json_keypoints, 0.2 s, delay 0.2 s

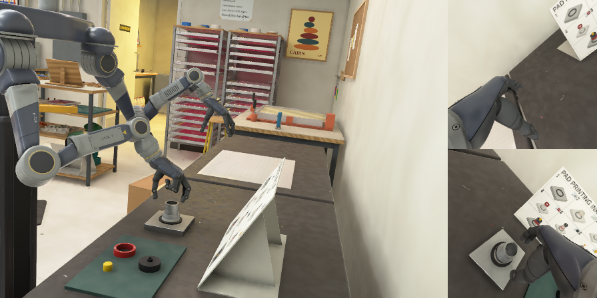R 463 35 848, 0 0 -100, 95 32 0, 72, tips 15 4 124, 24 91 125, 6 90 125, -10 41 62, -22 40 56. L 482 438 1003, 0 0 -100, -100 0 0, 96, tips 15 12 123, 21 -106 124, 4 -106 125, -13 -107 122, -28 -104 102. Base. Camera 911 -1113 1286, -24 95 -21, 96 26 11
{"right": {"points": [462.1, 35.2, 967.5, 419.2, 20.8, 847.4, 506.0, 49.7, 847.7], "thumb": [14.6, 4.0, 123.8], "index": [23.7, 90.9, 125.2], "middle": [6.0, 90.1, 125.4], "ring": [-10.1, 41.2, 61.5], "little": [-21.6, 40.0, 56.3]}, "left": {"points": [482.7, 437.9, 1122.9, 424.5, 437.6, 1003.0, 540.5, 437.7, 1002.8], "thumb": [15.0, 12.0, 123.1], "index": [21.1, -105.7, 124.2], "middle": [4.0, -106.2, 125.3], "ring": [-12.5, -106.9, 121.5], "little": [-28.1, -104.4, 102.2]}, "base": [0.0, 0.0, 0.000]}

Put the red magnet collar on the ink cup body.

{"right": {"points": [452.5, -53.0, 960.2, 409.6, -66.9, 840.1, 496.0, -39.7, 840.3], "thumb": [14.7, 3.4, 123.7], "index": [23.5, 89.8, 125.8], "middle": [6.1, 90.1, 125.5], "ring": [-10.1, 41.4, 63.9], "little": [-21.3, 39.6, 58.5]}, "left": {"points": [482.4, 436.6, 1123.2, 424.0, 436.6, 1003.4, 540.0, 436.6, 1003.1]}}
